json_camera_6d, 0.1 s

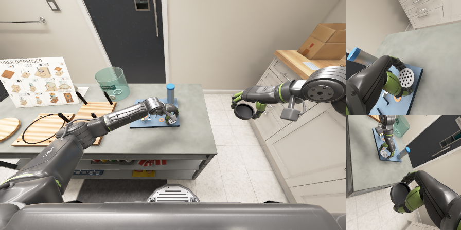R 291 -18 473, 12 51 85, -71 -56 44, 69, tips 15 3 125, 24 87 126, 6 87 126, -10 42 57, -22 41 52. L -9 24 708, 0 62 79, -62 62 -49, 58, tips 15 -10 125, 24 -83 125, 6 -83 125, -10 -40 61, -21 -39 55. Base. Head 0 52. Camera 603, 0 -62 -78
{"right": {"position": [0.291, -0.018, 0.473], "rotation": [-0.696, 0.656, -0.290, -0.707, -0.557, 0.435], "gripper": 0.069, "thumb": [0.015, 0.003, 0.125], "index": [0.024, 0.087, 0.126], "middle": [0.006, 0.087, 0.126], "ring": [-0.010, 0.042, 0.057], "little": [-0.022, 0.041, 0.052]}, "left": {"position": [-0.009, 0.024, 0.708], "rotation": [0.785, 0.486, -0.385, -0.620, 0.617, -0.486], "gripper": 0.058, "thumb": [0.015, -0.010, 0.125], "index": [0.024, -0.083, 0.125], "middle": [0.006, -0.083, 0.125], "ring": [-0.010, -0.040, 0.061], "little": [-0.021, -0.039, 0.055]}, "base": [0.000, 0.000, 0.000], "head": [0.001, 0.899]}

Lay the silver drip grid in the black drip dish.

{"right": {"position": [0.282, -0.018, 0.474], "rotation": [-0.699, 0.654, -0.289, -0.704, -0.560, 0.437], "gripper": 0.054, "thumb": [0.016, 0.010, 0.125], "index": [0.024, 0.083, 0.126], "middle": [0.005, 0.082, 0.125], "ring": [-0.010, 0.042, 0.057], "little": [-0.021, 0.041, 0.052]}, "left": {"position": [-0.009, 0.021, 0.705], "rotation": [0.785, 0.486, -0.385, -0.620, 0.617, -0.486], "gripper": 0.042, "thumb": [0.015, -0.018, 0.125], "index": [0.023, -0.079, 0.125], "middle": [0.006, -0.079, 0.125], "ring": [-0.010, -0.040, 0.059], "little": [-0.021, -0.039, 0.054]}, "base": [0.000, 0.000, 0.000], "head": [0.000, 0.898]}
